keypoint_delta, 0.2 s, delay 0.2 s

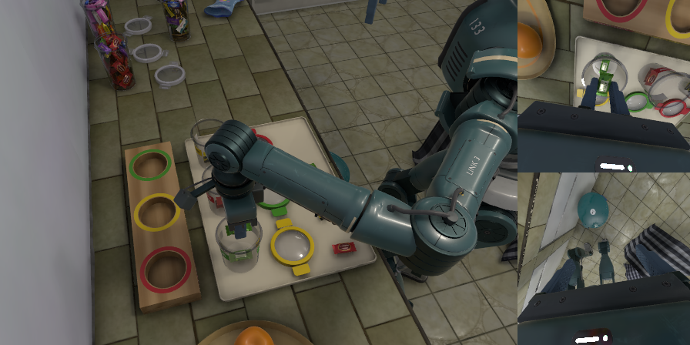R 321 578 1062, 0 100 0, 48 0 88, 110. L -39 641 407, 1 100 -1, -24 1 97, 22. Base. Camera 772, 0 77 64, 100 0 0

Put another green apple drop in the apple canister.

R500500500 L501563500502500492498500507 B500500500
